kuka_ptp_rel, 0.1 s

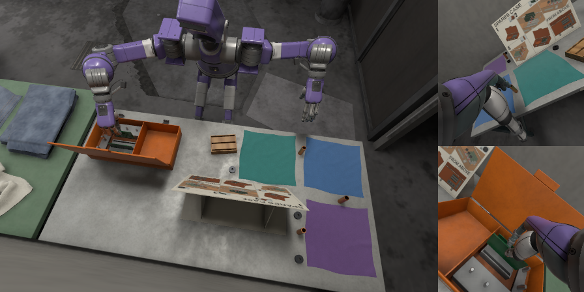R joints 121 71 -61 102 -98 76 -160, 565 -323 128, 5 3 -100, 98 20 6, 0, tips 15 41 124, 22 54 125, 2 50 125, -13 48 121. L joints 136 109 -62 123 95 -88 21, 355 438 157, 0 0 -100, -100 -10 0, 96, tips 15 12 123, 21 -106 124, 4 -106 125, -13 -107 122. Torso joints 273. Base. Camera 1001 157 955, -46 -6 -89, -14 99 1

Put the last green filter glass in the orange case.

R: PTP_REL {A1 -1.21, A2 0.50, A3 -0.31, A4 0.30, A5 -0.40, A6 -1.43, A7 -0.08}
R: SET_thumb({thumb_x -1.0, thumb_y -0.2, thumb_z -0.5})
